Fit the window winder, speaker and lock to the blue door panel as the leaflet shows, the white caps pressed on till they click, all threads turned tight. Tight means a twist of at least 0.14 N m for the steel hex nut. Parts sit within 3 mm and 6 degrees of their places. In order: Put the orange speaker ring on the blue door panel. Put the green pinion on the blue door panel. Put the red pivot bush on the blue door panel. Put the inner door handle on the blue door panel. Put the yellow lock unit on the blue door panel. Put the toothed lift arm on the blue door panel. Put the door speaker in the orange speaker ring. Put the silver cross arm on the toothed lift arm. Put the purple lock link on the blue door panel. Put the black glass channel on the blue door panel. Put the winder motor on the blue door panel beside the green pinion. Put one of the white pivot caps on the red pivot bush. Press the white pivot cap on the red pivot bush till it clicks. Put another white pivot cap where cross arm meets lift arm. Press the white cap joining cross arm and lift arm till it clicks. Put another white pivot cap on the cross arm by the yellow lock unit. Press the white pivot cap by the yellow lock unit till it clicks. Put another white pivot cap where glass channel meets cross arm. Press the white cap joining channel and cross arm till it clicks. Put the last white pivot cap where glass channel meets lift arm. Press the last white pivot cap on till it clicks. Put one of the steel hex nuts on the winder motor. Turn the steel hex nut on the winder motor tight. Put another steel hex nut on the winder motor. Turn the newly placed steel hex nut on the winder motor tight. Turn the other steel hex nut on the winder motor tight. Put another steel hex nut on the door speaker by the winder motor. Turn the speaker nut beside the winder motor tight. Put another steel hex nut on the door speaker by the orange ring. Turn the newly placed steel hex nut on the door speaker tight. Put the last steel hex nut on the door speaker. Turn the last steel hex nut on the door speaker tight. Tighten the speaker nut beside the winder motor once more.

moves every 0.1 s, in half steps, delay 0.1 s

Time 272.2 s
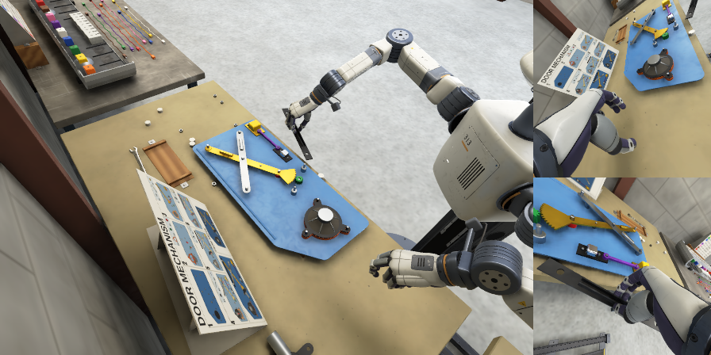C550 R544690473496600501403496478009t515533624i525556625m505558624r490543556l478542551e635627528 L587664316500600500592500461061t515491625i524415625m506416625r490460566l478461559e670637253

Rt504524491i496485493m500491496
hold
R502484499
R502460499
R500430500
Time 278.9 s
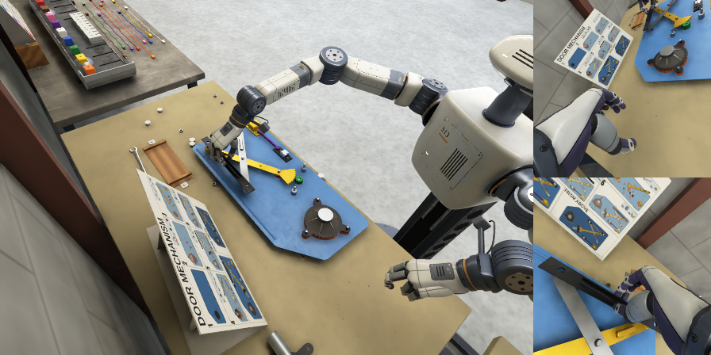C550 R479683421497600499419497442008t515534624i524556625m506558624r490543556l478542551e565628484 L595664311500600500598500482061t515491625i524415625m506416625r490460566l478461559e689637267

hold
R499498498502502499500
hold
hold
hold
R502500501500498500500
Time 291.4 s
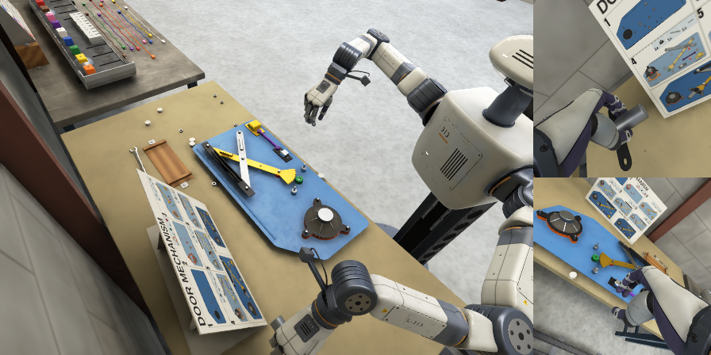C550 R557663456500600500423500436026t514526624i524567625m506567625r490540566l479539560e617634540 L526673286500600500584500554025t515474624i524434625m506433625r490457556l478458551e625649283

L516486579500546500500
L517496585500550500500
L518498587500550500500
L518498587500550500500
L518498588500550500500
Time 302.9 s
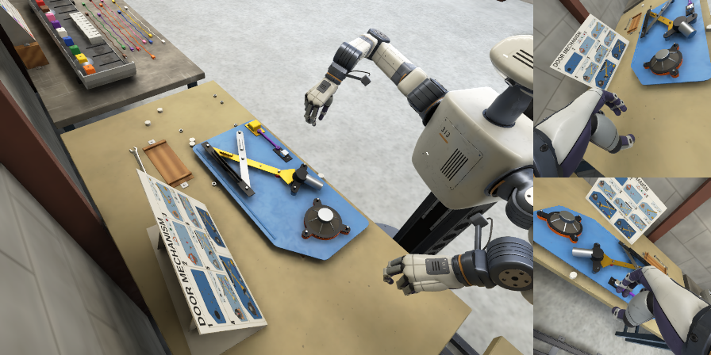C550 R557663456500600500423500436026t514526624i524567625m506567625r490540566l479539560e617634540 L595663311500600501598501482047t515484624i524422625m506422625r490459566l479461560e688638267

hold
L500500500
hold
B501497503
B506487511
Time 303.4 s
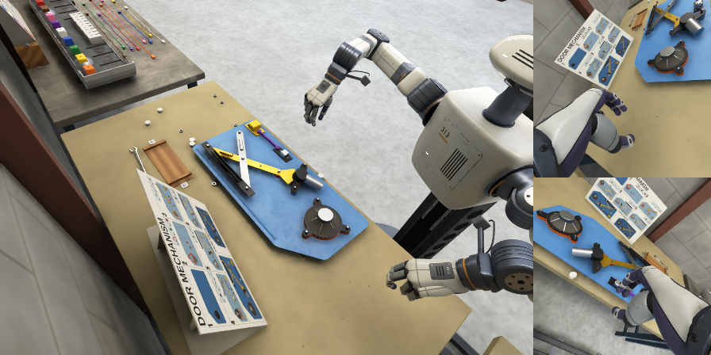C550 R557663456500600500423500436026t514526624i524567625m506567625r490540566l479539560e617634540 L595663311500600500598500482047t515484624i524422625m506422625r490459566l479461560e688638268

B512473522
B517459533
B520450540
B520446543
B517448541
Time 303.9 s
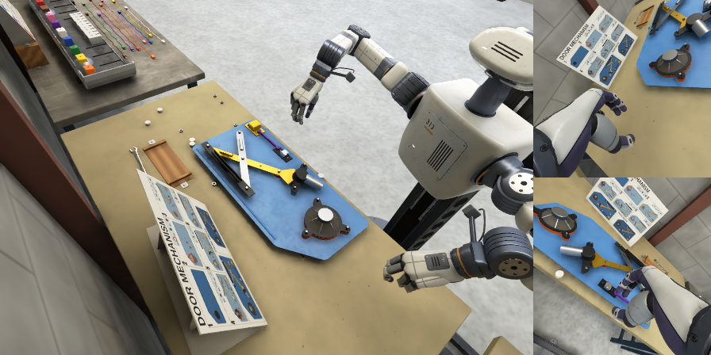C550 R537663459500600500431500427026t514526624i524567625m506567625r490540566l479539560e587634550 L593663320500600500600500494047t515484624i524422625m506422625r490459566l479461560e691638288

B514455536
B510465528
B504480516
hold
hold
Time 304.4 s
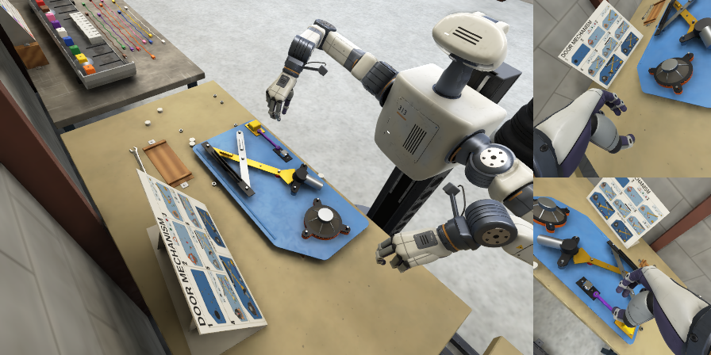C550 R524663462501600500438500422026t514526624i524567625m506567625r490540566l479539560e567634556 L592663328500600500600500503047t515484624i524422625m506422625r490459566l479461560e693638304

hold
hold
hold
hold
hold
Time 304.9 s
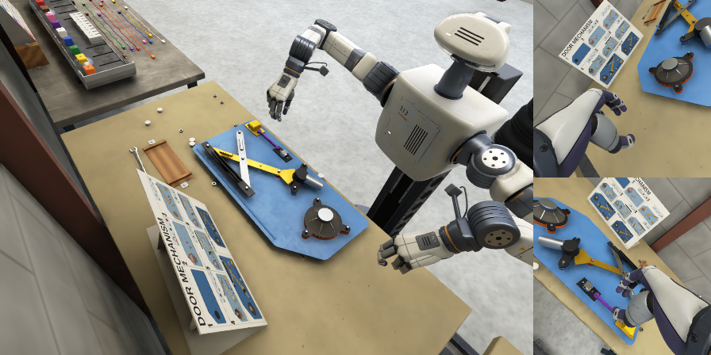C550 R525663461500600500438500422026t514526624i524567625m506567625r490540566l479539560e567634556 L592663327500600500600500503047t515484624i524422625m506422625r490459566l479461560e693638303

hold
hold
hold
hold
Rt501497501i500505501m500498498
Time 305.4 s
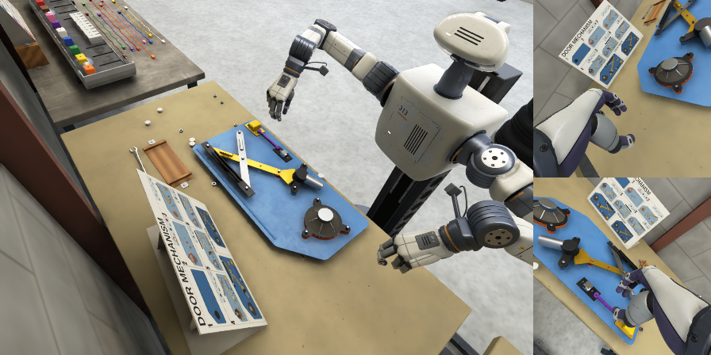C550 R525663461500600500438500422026t514526624i524567625m506567625r490540566l479539560e567634556 L592663327500600500600500503047t515484624i524422625m506422625r490459566l479461560e693638303

Rt500486502i498517502m499486488
Rt500474502i495529501m499479471
Rt500469499i495528499m500481459
Rt500475496i494522496m501490467
Ri496511497m501498479
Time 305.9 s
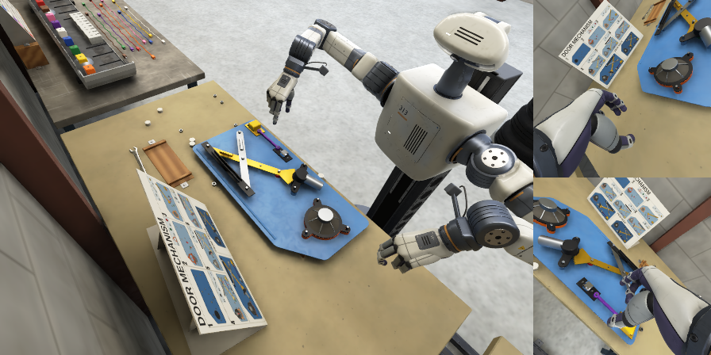C550 R526663461500600500438500422059t515498626i519598626m505544589r490540566l479539560e567634556 L592663327500600500600500503047t515484624i524422625m506422625r490459566l479461560e693638303

Rt500493498i497505498m501499491
Rm500500495
hold
R498500501t501509502i500496502
R481504499500502500500t501512502i500488502
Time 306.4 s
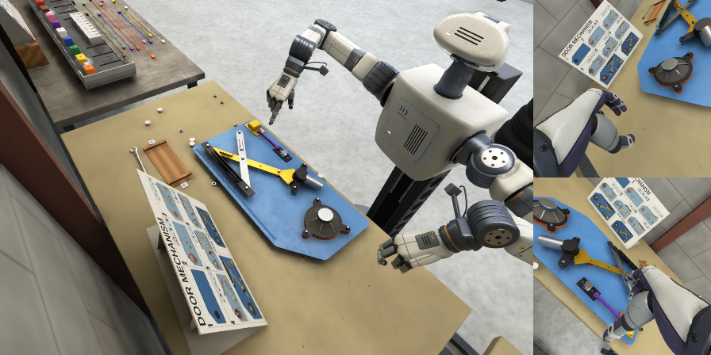C550 R525663461500600500438500422070t515489623i515605624m506543575r490540566l479539560e567634556 L592663327500600500600500503047t515484624i524422625m506422625r490459566l479461560e693638303

R458506498500504500500t500514501i500489501
R424512496500506500500t500511500i500490500
R400516495500508500500t500510500
R381518494500508500500t500512500i500492499
R373518495501510502500t500512500i500489500
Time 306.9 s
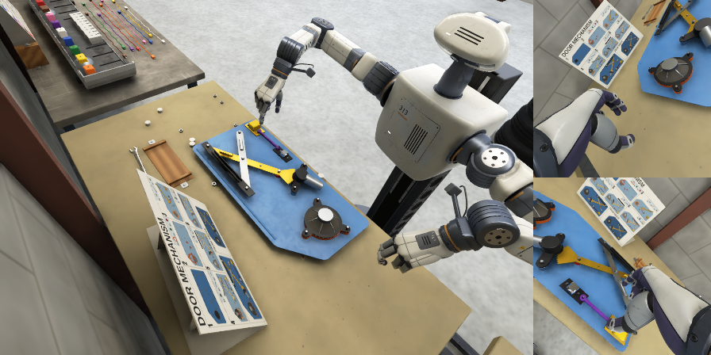C550 R510665460501600500434500425045t515506625i515590626m506543574r490540566l479539560e560630550 L592663327500600500600500503047t515484624i524422625m506422625r490459566l479461560e693638303

R369518494501510502500t500510500i500488500e447470449
R366520493501512502500t500509500i500488500e445468442
R364518493499512502500t500504499i500494499m500500499
R365520495499510502500t500499500i500497500m501500500
R365520495499510502500t500502499i500496499
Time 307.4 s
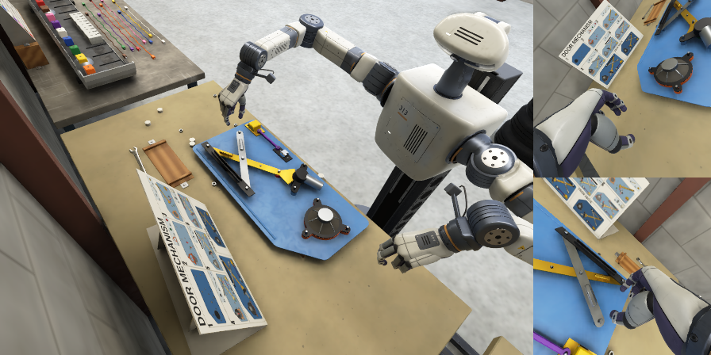C550 R477670458501600500428500431024t515520624i516574625m506543574r490540566l479539560e546624536 L592663327500600500600500503047t515484624i524422625m506422625r490459566l479461560e693638303

R369520494501510502500t501513497i501485497m500500498r500501498l500501498
R377520493501510502500t500503500i500498500m499500500r500501500l501500500
R391522493501510502500t500510499i501491499m500500498r500500498l501500499e452508410
R421528495t499494502i499507502m500500501r500500501l500500501
R449532497499504502500
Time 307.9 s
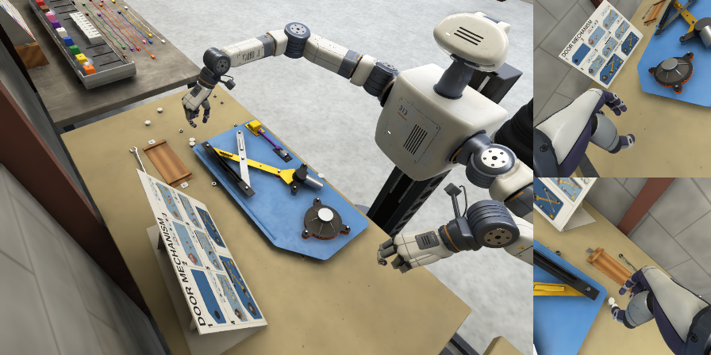C550 R447675457501600500423501437012t516527623i516566624m506543573r490540565l479539559e534626515 L592663327500600500600500503047t515484624i524422625m506422625r490459566l479461560e693638303

R473538500l500500501
R484542501
R494550500
R498554501
R500550500
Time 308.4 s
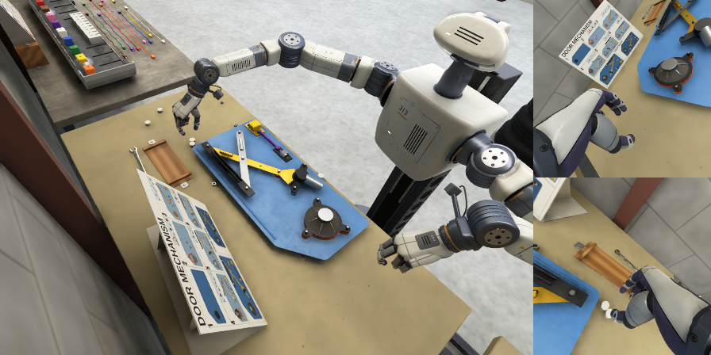C550 R442687457500600500422500437022t515521625i515572626m506543574r490541566l479539560e532632511 L592663327500600500600500503047t515484624i524422625m506422625r490459566l479461560e693638303

R500544500
R500526500500502500500
hold
hold
R500500500
